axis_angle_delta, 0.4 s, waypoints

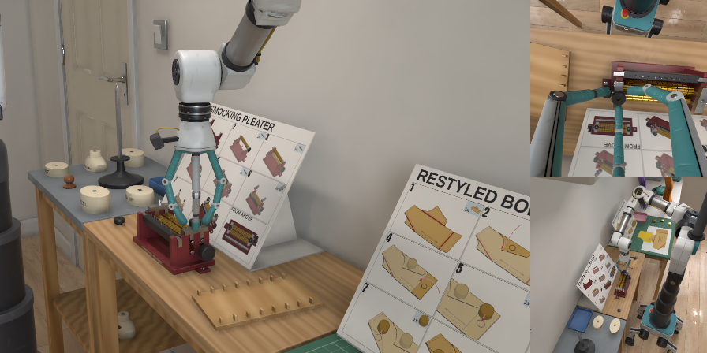R 376 -26 94, -1 0 -100, 31 95 0, 34, tips 0 -23 199, 20 12 199, -20 12 199. Camera 4 -1041 500, 44 85 -28, 89 -45 3

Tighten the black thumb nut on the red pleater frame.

position: 0.0 0.0 0.0; rotation: 0.03 0.02 -1.00 3.7; gripper: 2.2; thumb: 0.0 0.8 0.0; index: -0.5 -0.3 0.0; middle: 0.4 -0.2 0.0
